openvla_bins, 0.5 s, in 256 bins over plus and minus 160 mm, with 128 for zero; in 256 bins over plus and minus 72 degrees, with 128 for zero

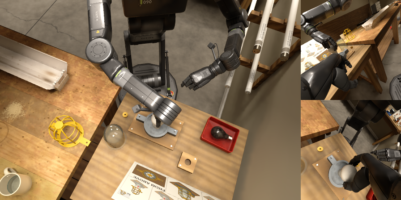R 34 77 880, -7 62 78, 7 -77 63, 52, tips 15 12 124, 24 79 126, 7 79 125, -10 40 60, -21 40 54. L 182 -80 1016, -39 38 84, 80 -32 51, 27, tips 15 -18 124, 16 -76 125, 6 -44 74, -10 -40 66, -22 -39 60. Base. Camera 947, 4 -40 -91

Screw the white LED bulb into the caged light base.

128 129 128 124 164 210 99 128 128 128 128 128 128 128 128 128 128 129 127 128 129 126 128 128 128 128 128 128 73 128 128 128 128 128 128 128 128 128 128 128 128 128 128 128 128 128 128
